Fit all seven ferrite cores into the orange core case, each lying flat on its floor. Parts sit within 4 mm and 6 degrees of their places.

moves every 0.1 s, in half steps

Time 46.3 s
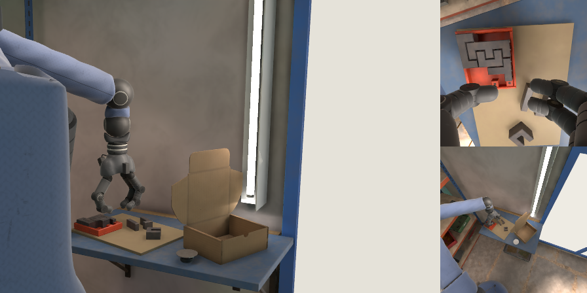C509 R426607610500600499570500571043t500467659i515532660m485532661e342480551

R576494504501532502500e564494543
R546508500500520500500
R516512498502508499500
R501508498
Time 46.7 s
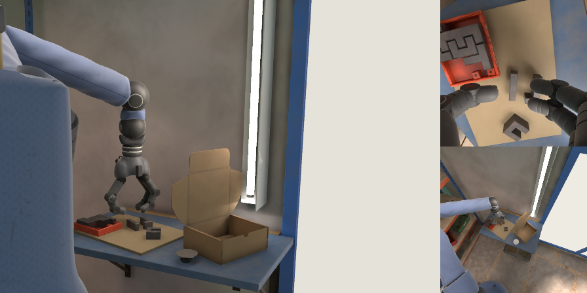C509 R434609610499600500578501562043t500467659i515532660m485532661e350480556

hold
hold
hold
R499498498t500505500i500496500m500495500
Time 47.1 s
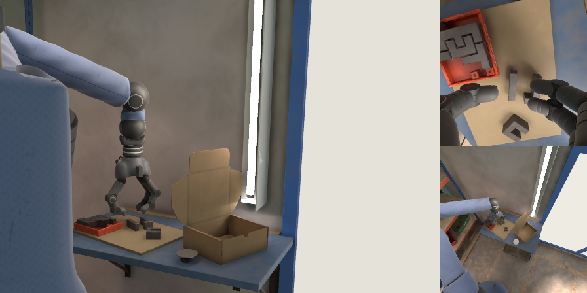C509 R435610610499600500578500562042t500467659i515532660m485532661e350480557

R499500498t500513500i500488500m500487500
R499504498i500488500
R499508498t500499499i500499499m500499499
R499512498t500500498i500499498m500499498
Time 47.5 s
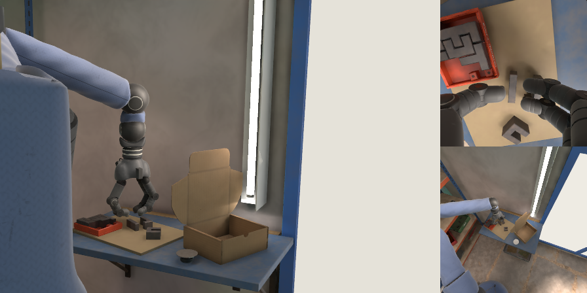C509 R434611610499600500578500562022t500477659i515522660m485521660e350481557

R499512498t500500499i500496500m500497500
R499512496t500503500i500496500
R499512496t500504501i500496501
R499512496t500503500i500499500m500499499
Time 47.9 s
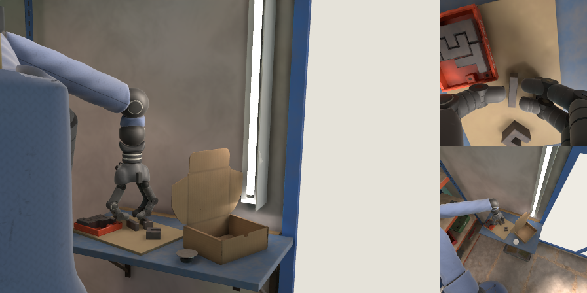C509 R434615610499600500578500562018t500479658i515519660m485519660e350484558

R499510498t500502500i500499500m500500499
R499506498t500501499i500498499m500498499
R499502498t500499500i500500501m500500501
Rt500500501i500500501
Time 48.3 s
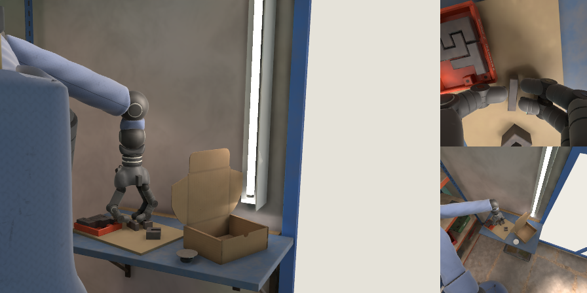C509 R434617610499600500578500562016t500480658i515518660m485518660e350485559

Rt500500501
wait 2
Rt500505500i500494500m500495500
hold
Rt500505500i500494500m500494500
Rt500504500i500494500m500494500
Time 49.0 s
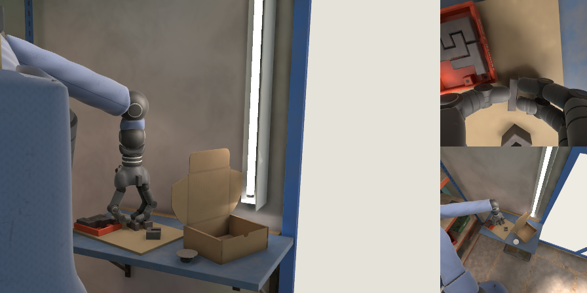C509 R434617610499600500578500562007t500484659i515514661m485514661e350485558

Rt500499499i500499499m500498499
Rt500501498i500497498m500498498
Rt500503497
Rt500504498i500497499m500498499
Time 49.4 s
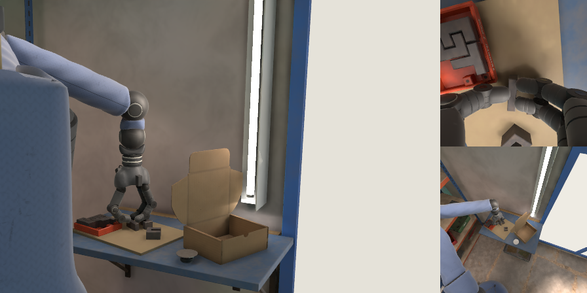C509 R434617610499600500578500562006t500484659i515512660m485513660e350485559

R501490498
R501478498
R498460499500504500500t500504498i500496498m500497499e505478495
R491442498500510500500t500505498e502460485
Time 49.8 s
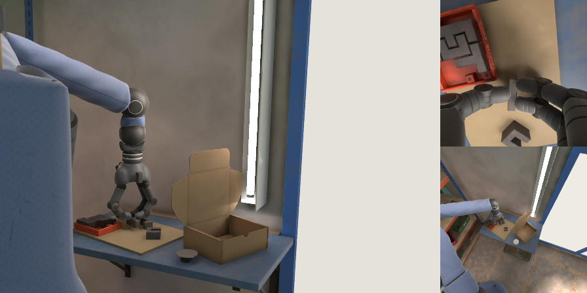C509 R434613611499600500579500562006t500484659i515512661m485512660e350483557

R477444500499526498500
R460464505500546500500t500506497i500495498m500495498
R446486509500564500500t500507496i500494497
R439494513500572500500e488478480
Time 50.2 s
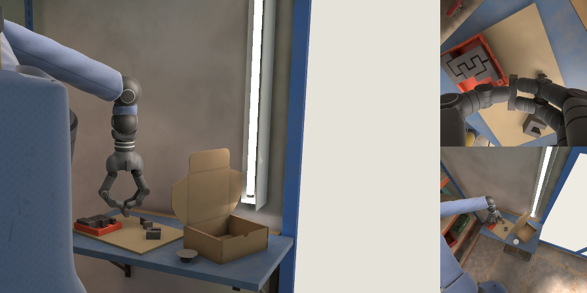C509 R427606612500600500594500535005t500484659i515512661m485512661e346475552

R437496511500576500500t500508495i500493496m500494497e488476478
R434494510500578500500e490476480
R434496510500578500500e490478480
R436496509500576500500
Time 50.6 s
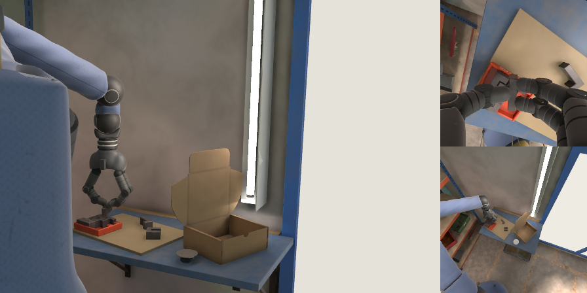C509 R414606615500600500598500481005t500484659i515512661m485512661e343469546

R444496509500568500500
R456496506502554501500
R472500504502534501500
R487506499
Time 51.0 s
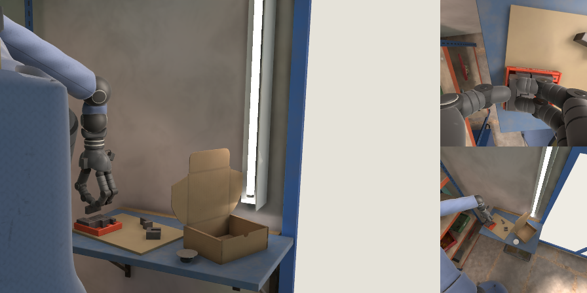C509 R404606616500600500583500445005t500484659i515512661m485512661e341466543

R498508499500504500500
hold
hold
hold
hold
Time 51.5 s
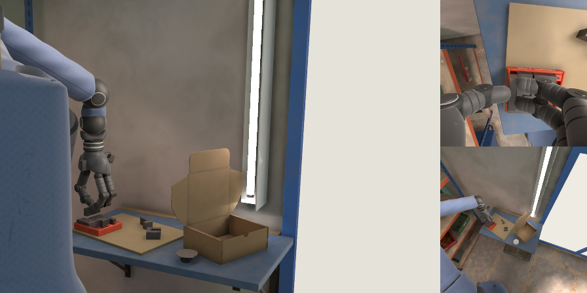C509 R404608616500600500582500443005t500484659i515512661m485512661e341467543

hold
R499498498
R499500496
R499502496
R499502498
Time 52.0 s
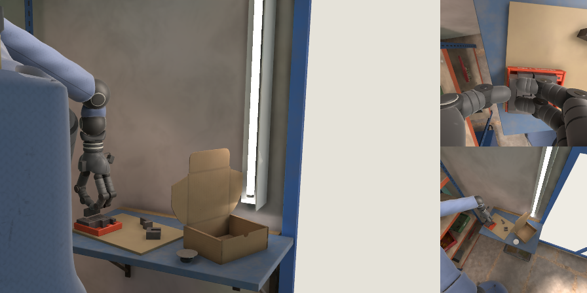C509 R404608616500600500582500443005t500484659i515512661m485512661e341467543

R499504498
R499506498
hold
hold
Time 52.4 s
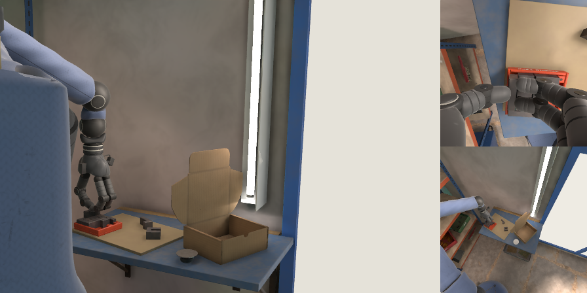C509 R404610616500600500582500443005t500484659i515512661m485512661e341468544

hold
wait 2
R501506498
R501514498
R499516496e503514512
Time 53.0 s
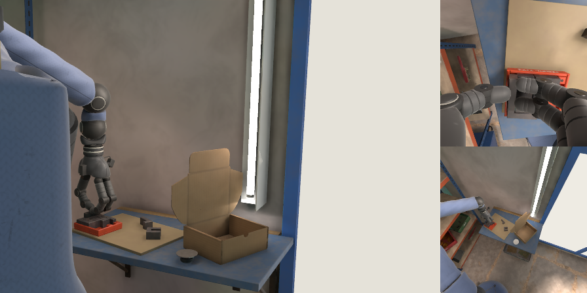C509 R404611616500600500582500443005t500484659i515512661m485512661e341470545

R499510498e503510510
R499502498e502508508
Re502508506
hold
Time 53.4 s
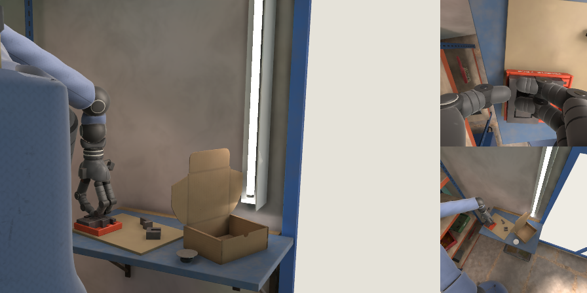C509 R404614616500600500582500443005t500484659i515512661m485512661e341471545

R499496496
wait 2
R499496498t500505497i500496498m500497498
Rt500499500i500499500m500499500
Rt500498500i500502500m500502500
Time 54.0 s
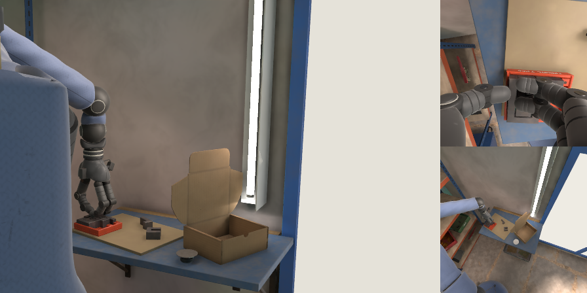C509 R404614616500600500582500443006t500484659i515512661m485512661e341471545

Rt500497500i500503500m500503500
Rt500495500i500507500m500507500
Rt500488500i500514500m500514500
Rt500485499i500517499m500517499
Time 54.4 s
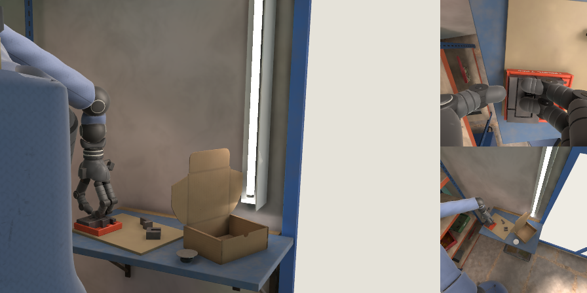C509 R404614616500600500582500443025t500475659i515522661m485522661e341471545

hold
Rm500507500
Ri500503500
hold
hold
